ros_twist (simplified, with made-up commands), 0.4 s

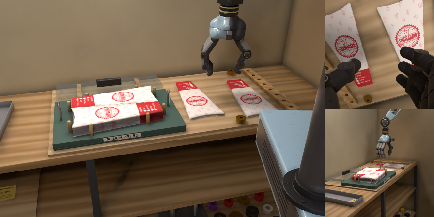R 663 242 134, 0 1 -100, 12 99 1, 71, tips 0 -48 176, 30 46 178, 0 46 178, -30 46 178. Camera -432 396 582, 87 4 -49, 4 -100 -1

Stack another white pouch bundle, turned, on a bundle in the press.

twist: {linear: {x: 0.047, y: -0.179, z: -0.116}, angular: {x: 0.00, y: -0.01, z: 0.47}}
gripper: {position: 0.070}
thumb: {thumb_x: 0.000, thumb_y: 0.000, thumb_z: 0.000}
index: {index_x: 0.000, index_y: 0.000, index_z: 0.000}
middle: {middle_x: 0.000, middle_y: 0.000, middle_z: 0.000}
ring: {ring_x: 0.000, ring_y: 0.000, ring_z: 0.000}
